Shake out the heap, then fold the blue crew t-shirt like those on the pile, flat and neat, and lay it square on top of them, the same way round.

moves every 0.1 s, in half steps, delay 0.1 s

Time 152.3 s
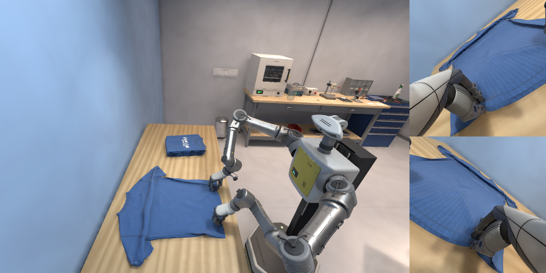C529 R535735482499600499400499493004t517541635i525560636m507562635r489552632e571630551 L539735422499600501600501507002t517461635i525443636m507441635r489444631e596668341

Rt501507499i499499499m500495500 Lt501494500m500505500r500505500
Rt502509499m500494500 Lt501497499i499503499m500506500
Rt501503499m500494500 Lt501495498m499501499
Rt501510497i499494499m499497499r500501500 Lt502482494i497510496m499504497
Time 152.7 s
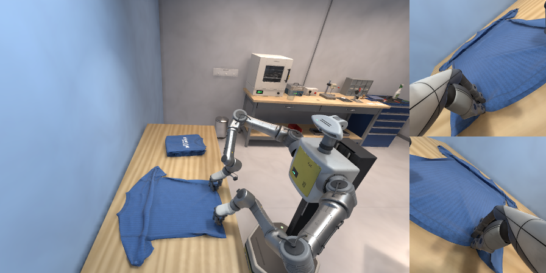C529 R535735482499600500400499493001t517542636i525561636m507558636r489551632e571630551 L539735422499600500600501506001t516461635i526445636m507445636r489448632e596668341

Rt503523491i498487496m499494496 Lt504470488i496516493m499507496
Rt504535484i497481492m499491494 Lt505462483i494521490m499510495
Rt505537482i496481491m499490495 Lt505463483i493519491
Rt505537482 Lt505464483
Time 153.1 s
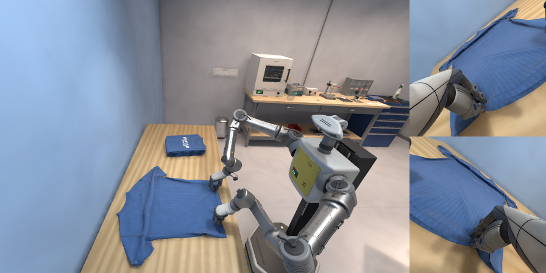C529 R535735482500600499400500493000t517544635i523559636m506558635r489552632e571630551 L539735422500600501600500506000t517458635i527445636m506444635r489449632e596668341

Rt505536482 Lt504465483
Rt505536483 Lt504465483i494522490
Rt505536483 Lt504465483
Rt505536483 Lt504465483
Rt505536483 Lt504465483
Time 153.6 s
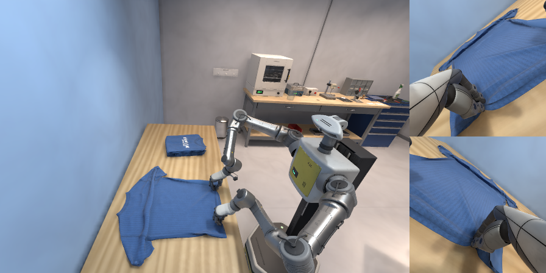C529 R535735482500600500400500493000t517544635i518559635m505556635r489552632e571630551 L539735422500600501600500506000t517458635i526445636m505445635r489449631e596668341

R504496501501500504500t505536483 L506494499498500502500t504466483
R508484500500500508500t505536483 L510482498498500509500t504466483
R512472500500500512500t505535483e502484500 L512472498498500513500t504466483
R515466501500500512500t505535482e504480499 L514468497498500513500t504466484i493520491
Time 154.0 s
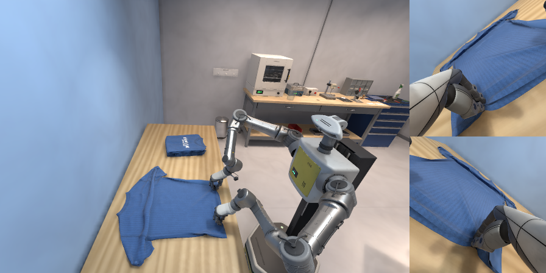C529 R535733482496600499400496493000t517544635i518560636m505556635r489552632e572628552 L539733422496600500600504506000t517457635i527445636m505445635r489449632e597667340

R514468499498500513500t505535482 L514468499498500513500t504466484
R512470500498500513500t505535483 L512470500498500513500t504466484
R516470499498500513500t505535483 L516470497500500512500t504466484
R524472497498500513500t505535483 L523472493502500512500t504466484e513494485
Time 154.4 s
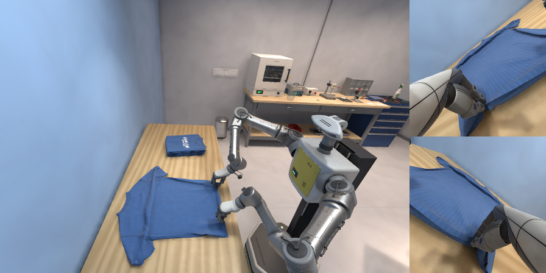C529 R537726481487599499401487493000t517544635i518560636m505556635r489552632e573625553 L542726422487599499599513506000t517457635i527445636m505445635r489449632e599667338

R527474495498500513500t505535483 L527474493502500512500t504466484e513494485
R529472494496500511500t505535483 L529474492502500512500t504466484
R529474494496500511500t505535483 L529474494502500512500t504466484
R528474497496500511500t505535483 L527472495502500512500t504466484m500510495
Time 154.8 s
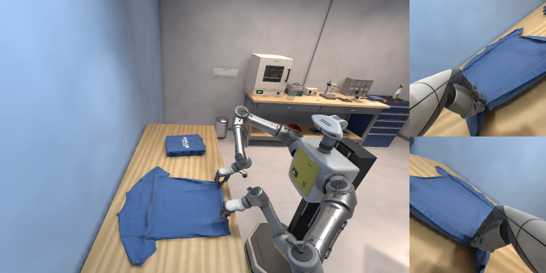C529 R542721480479598496403478493000t517545635i518560636m505556635r489552632e573624553 L547721420478598501597522507000t517457635i527445636m505444635r489449632e602666334

R527474495498500511500t505535483 L527474493500502512500t504466484
R527474495498500511500t505535483 L527474493500502510500t504466484
R527474495496498513500t505535483 L527474493502500510500t504466484
R528474497496498513500t504535483 L527474495502500512500t504466484
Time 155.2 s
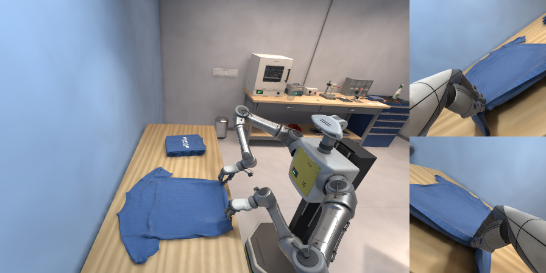C529 R548715479471595494405471494000t517545635i518560636m505556635r489552632e573623552 L551715418470595502595530506000t517457635i527445636m506444635r489449632e605666331

R522482498498500509500t504535483 L522482496t504466484e509496492
Rt504535483 L512492500501500504500t504466484
Rt504535483 Lt504466484
R500500502t504535483 Lt504466484
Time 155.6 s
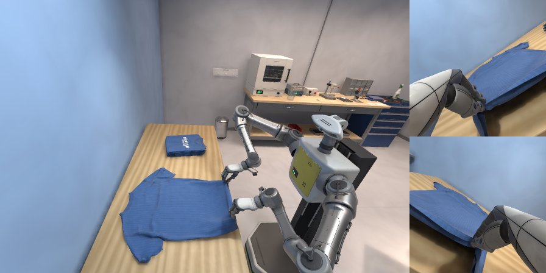C529 R550712478466594492406465494000t517545635i518560636m505556635r489552632e573623551 L555712418465594503594534507000t517457635i527445636m506444635r489449632e607666330

Rt504535483 Lt504466484
Rt504535483 Lt504466484
Rt504535483 Lt504466484
Rt504535483 Lt504466484
Rt504535483 Lt504466484
Rt504535483 Lt504466483
Rt504535483 Lt504466483
Rt504535483 Lt504466484
Rt504535483 Lt504466484
Rt504535483 Lt504466484
Rt504535483 Lt504466484
Rt504535483 Lt504466483
Rt504535483 Lt504466483
Rt504535483 Lt504466484
Rt504535483 Lt504466484
Rt504535483 Lt504466484
Rt504535483 Lt504466483
Rt504535483 Lt504466483
Rt504535483 Lt504466484
R504508499500500498500t504535483 L504508501500500498500t504466484
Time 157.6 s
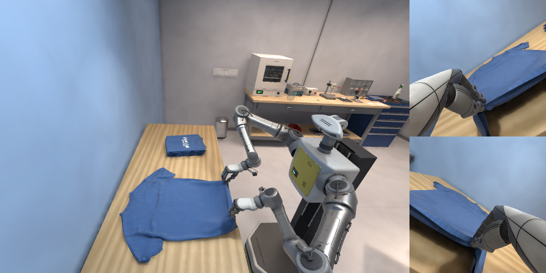C529 R550712478466594492406466494000t517545635i518560636m505556635r489552632e573623551 L555712418466594503594534507000t517457635i527445636m506444635r489449632e607666330

R508520498501500496500t504535483 L506520501499500496500t504466484
R508528498501500494500t504535483 L508528500499500494500t504466483
R508528500501500494500t504535483 L508528500501500494500t504466483
R510528500499500494500t504535483 L508528500501500494500t504466484
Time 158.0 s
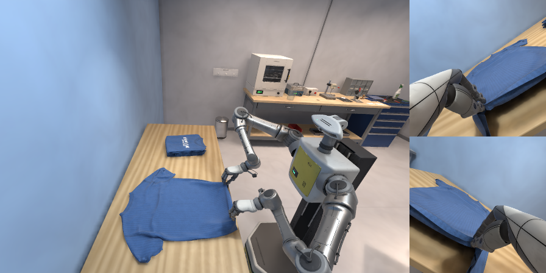C529 R552718478470595493405469493000t517545635i518560636m505556635r489552632e572626550 L556718418469595503595531507000t517457635i527445636m506444635r489449632e607669330

R510528500499500494500t504535483 L510526500501500494500t504466484e502506500
R510528498501500494500t504535483 L510526500499500494500t504466484
R508528498501500496500t504535483 L508526500499500496500t504466483
R512526500499500496500t504535483 L510526500501500496500t504466483
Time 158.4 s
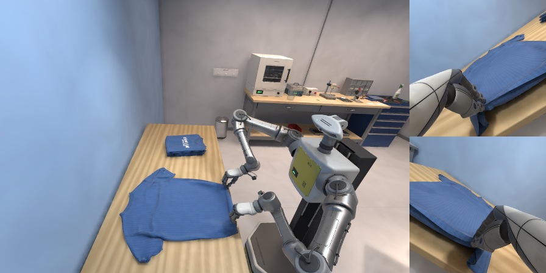C529 R553724478474596493404473493000t517545635i518560636m505556635r489552632e570631549 L557724418473596503596527507000t517457635i527445636m506444635r489449632e608671330

R516524501500500498500t504535483 L516526499t504466484
R518522500t504535483 L520526498t504466484
R518524500t504535483 L520524496t504466483
R518526500t504535483e493522483 L518524497t504466483
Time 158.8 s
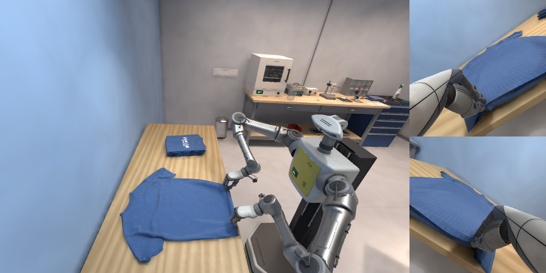C529 R556728478475596493404474493000t517545635i518560636m505556635r489552632e570634548 L560729417474597504596526507000t517457635i527445636m506444635r489449632e609674330

R516524501t505535483e493520487 L516522497t504466483
R512514500t505535483 L512516500t504466483
Rt505535483 L508506500t504466484
Rt504535483 Lt504466484
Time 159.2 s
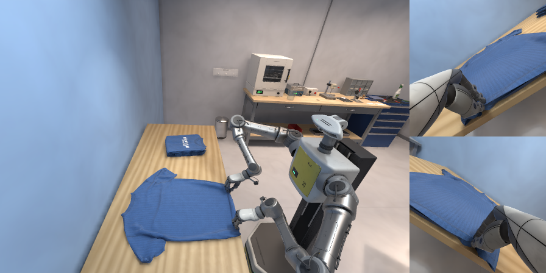C529 R559733477475596493404474493000t517545635i518560636m505556635r489552632e568639546 L563733417474597504596526507000t517457635i527445636m506444635r489449632e612678329

Rt504535483 Lt504466483
Rt505535483 Lt504466483
Rt505535483 Lt504466483
Rt505535483 Lt504466483
Rt504535483 Lt504466484
Rt504535483 Lt504466484
R504500501500500498500t504535483 L504498501500500498500t504466483
R511500502501500496500t505535483 L511500502499500496500t504466483
R515500503500500492500t505535483 L515500501501500494500t504466483e496490499
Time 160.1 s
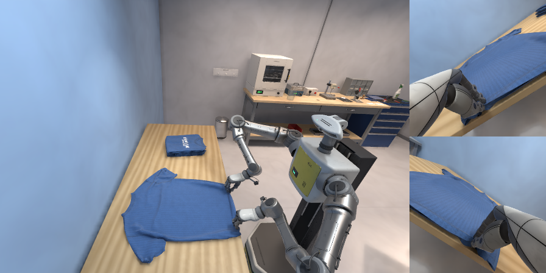C529 R559733477476597493403476493000t517545635i518560636m505556635r489552632e568639546 L564733417475597504597524507000t517457635i527445636m506444635r489449632e612678329

R516500501500500492500t505535483 L516502501500500492500t504466483
R515500501500500492500t504535483 L515500501500500492500t504466484
R515500501500500492500t504535483 L515500503500500492500t504466484
R511500502t505535483 L511500502501500494500t504466483
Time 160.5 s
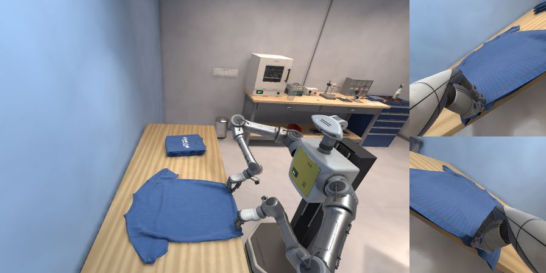C529 R562733478482598494402482493000t517545635i518560636m505556635r489552632e569638546 L567733417481598504598519507000t517457635i527445636m506444635r489449631e611676329

Rt505535483 Lt504466483
Rt505535483 Lt504466483
R502500502t504535483 Lt504466484
Rt504535483 Lt504466484
Rt505535483 Lt504466483
Rt505535483 Lt504466483
R502500502t504535483 L502500502t504466483
Rt504535483 Lt504466484
Rt504535483 Lt504466484
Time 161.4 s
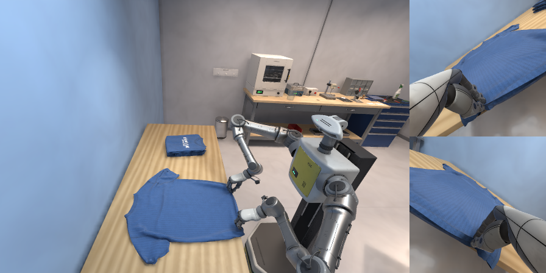C529 R563734478483598494402482493000t517545635i518560636m505556635r489552632e569638547 L567734417482598504598517507000t517457635i527445636m506444635r489449631e611676329

Rt504535483 Lt504466483
Rt504535483 Lt504466483
Rt504535483 Lt504466484
Rt503525488i504485493m500497497r500505500 Lt503475489i495513495m500505497r500495500
Rt500503496i506502499m501508500r500514501 Lt500496496i498496499m501493499r500486501
Rt497485499i504511500m501516501r500518500 Lt498513499i499483500m501485500r500483500
Rt497480500i502513500m501514501r500512500 Lt497517500i500483500m500487500
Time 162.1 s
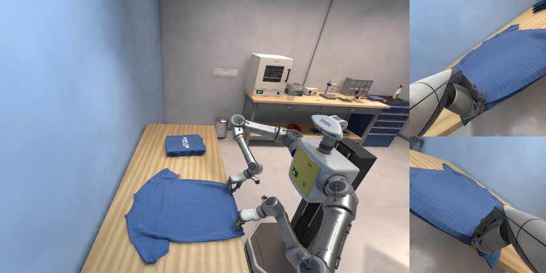C529 R563734478483598494402482493005t517543633i524564635m506565635r489565632e569638547 L567734417482598504598517507004t517458633i526439636m506437635r489436632e611676329

Rt497482501i501511500m501510500r500509499 Lt497517501i499485499m500488500r500491499
Rt499493501i501504500m500503500 Lt499506500i499495499m500495500r500493500
Rm500501500
Rt500501500 Lt500499500r500498500
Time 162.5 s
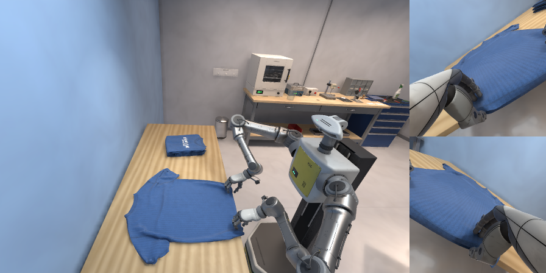C529 R563734478483598494402482493031t515527634i525574635m506574635r489574631e569638547 L567734417482598505598517507031t515473634i525426635m506426635r489426631e611676329

hold
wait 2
R502490502499500496500 L504490499500500498500
R505480503501500494500 L505480505499502494500e500496498
R505474503500500492500 L506472519501504494500e529576511
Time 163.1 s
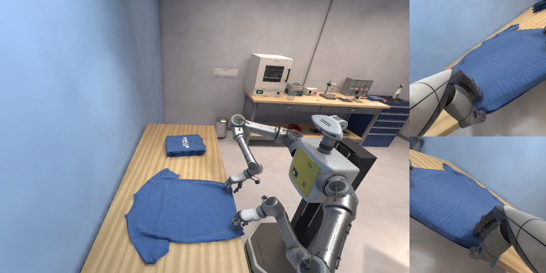C529 R563733478484599494401484493030t515528634i525574635m506574635r489574631e569636547 L567733417484599504598516507030t515473634i525426635m506426635r489426631e611676329

R505476503500500492500 L504474509501502494500e580668525
R505478503500500492500 L504476497499500494500e603710557
R505474503501500494500 L504476487499498494500e601704596
R499468515501500494500 L502472481499496494500e571660610
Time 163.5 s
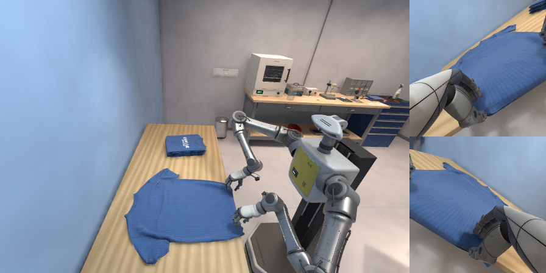C529 R564728478490599494401489493030t515528634i525574635m506574635r489574631e571630550 L568727418489599505599511505030t515473634i525426635m506426635r489426631e628712340

R492458532501500494500 L497464476499496494500e537606603
R486452544501500494500 L491454477497498495500e504564591
R485450546499500494500 L490452480497498495500e483536577
R483450546499500494500 L488452480499498494500e466508545
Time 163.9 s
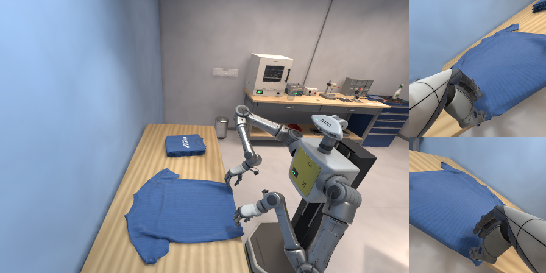C529 R563721484494600495400493493030t515528634i525574635m506574635r489574631e576622557 L567721414494600506600506506030t515473634i525426635m506426635r489426631e633727355

R485452546501500494500 L489464484e465490511
R490464531501500494500 L494480491
R496482513
hold
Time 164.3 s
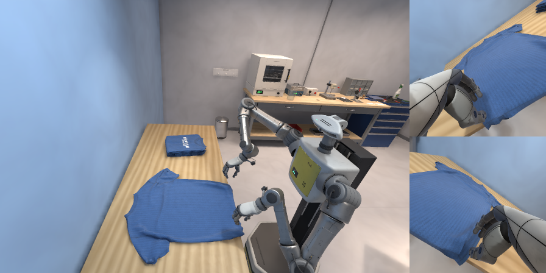C529 R560711492498600494400498493030t515528634i525574635m506574635r489574631e586613569 L565714411497600505600503507030t515473634i525426635m506426635r489426631e628727360

hold
hold
hold
R502496500 L502496502
R502486500e498488498 L502486500e498486500
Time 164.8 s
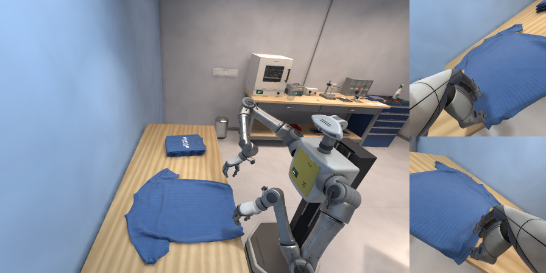C529 R559711493498600494400498493030t515528634i525574635m506574635r489574631e586613569 L565714411496600505600503507030t515473634i525426635m506426635r489426631e628727360

R502470500e498472498 L502470500e500470500
R502456500e500458500 L502454500e498456500
R502446500e502452502 L502446502e492452502
R502444500e502452502 L502446500e489450498
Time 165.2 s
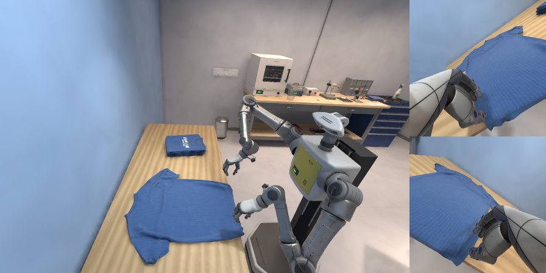C529 R559704493498600494400498493030t515528634i525574635m506574635r489574631e586605570 L565707411496600505600503507030t515473634i525426635m506426635r489426631e627719360

R502454500e500458500 L502454500e498458500
R502458500e498460500 L502456500e500456498
R502458500e498460498 L502458500e502458502
R502464502e495464497 L502464500e508460498
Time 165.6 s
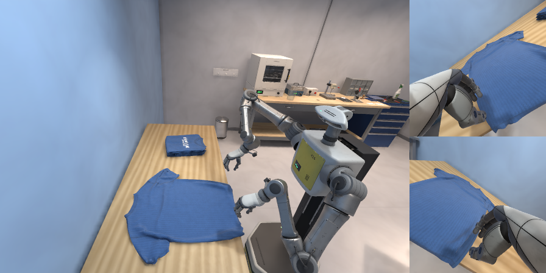C529 R559695492498600494400498493030t515528634i525574635m506574635r489574631e587595570 L565697411496600505600503507030t515473634i525426635m506426635r489426631e626710360

R504482501e493480497 Le512476498
R502494500
L502500500
hold
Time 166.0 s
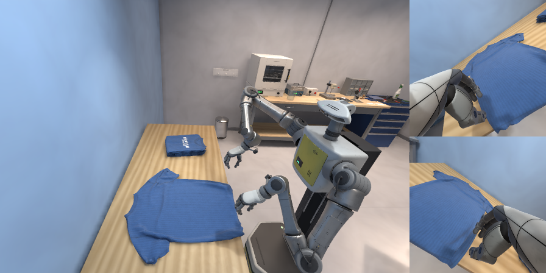C529 R560691493499600494400498493030t515528634i525574635m506574635r489574631e586593569 L565694411497600505600503507030t515473634i525426635m506426635r489426631e628707359

hold
hold
B502496504
B508487513
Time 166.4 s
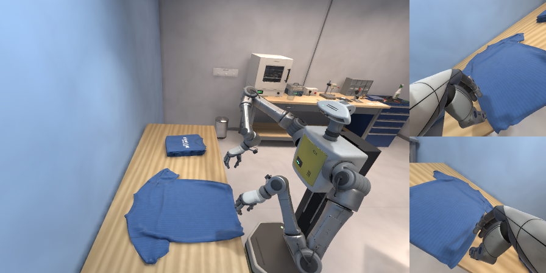C529 R559691493498600495400498493030t515528634i525574635m506574635r489574631e585593570 L565694411496600505600503507030t515473634i525426635m506426635r489426631e628707360

L500498502 B515475525
B521464535
B526456543
R501500506 B531450550
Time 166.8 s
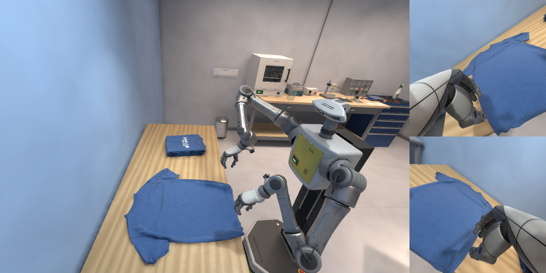C529 R550691493499600495401498486030t515528634i525574635m506574635r489574631e567593573 L562694412496600505599503515030t515473634i525426635m506426635r489426631e628707367

B534446555
B535445556
B535445556
B533448553
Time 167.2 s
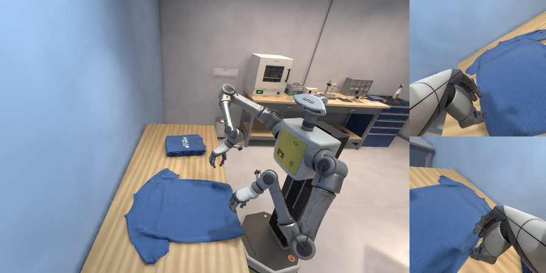C529 R530691492500600494405498470030t515528634i525574635m506574635r489574631e534593573 L555694414495600504595503530030t515473634i525426635m506426635r489426631e628707380

B528454547
B523462538
B517471528
B511482518
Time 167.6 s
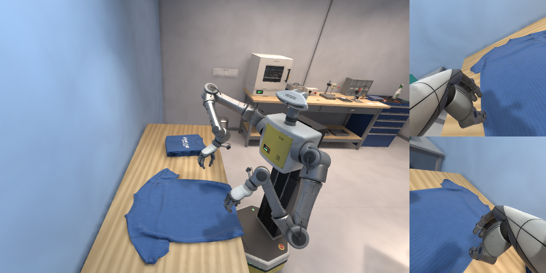C529 R515691490501600494409498458030t515528634i525574635m506574635r489574631e511593570 L549694415495600503591503542030t515473634i525426635m506426635r489426631e626707390

hold
hold
hold
hold
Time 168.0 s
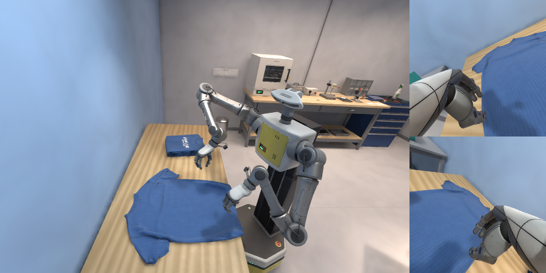C529 R513691488501600494410498456030t515528634i525574635m506574635r489574631e508593569 L549694414495600503590503544030t515473634i525426635m506426635r489426631e626707391

hold
hold
hold
hold
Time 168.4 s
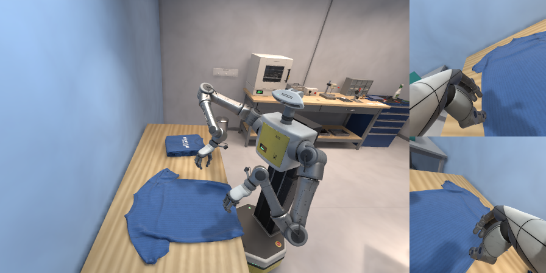C529 R512691488501600494410498456030t515528634i525574635m506574635r489574631e508593570 L549694415495600503590503544030t515473634i525426635m506426635r489426631e626707391

hold
R504500499
R506504499499500496500
R514510497498502490500
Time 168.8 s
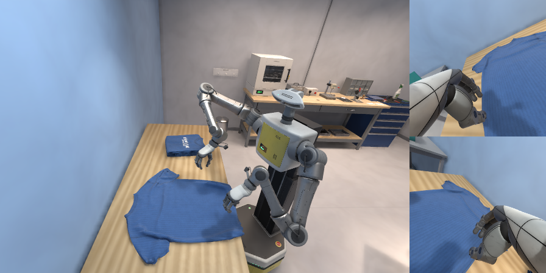C529 R513691488501600494410498456030t515528634i525574635m506574635r489574631e508593569 L549694415495600503590503544030t515473634i525426635m506426635r489426631e626707391

R524516495497504484500
R533522491494504479500
R540526488493504473500e489536508
R548528484489506465500e490544510
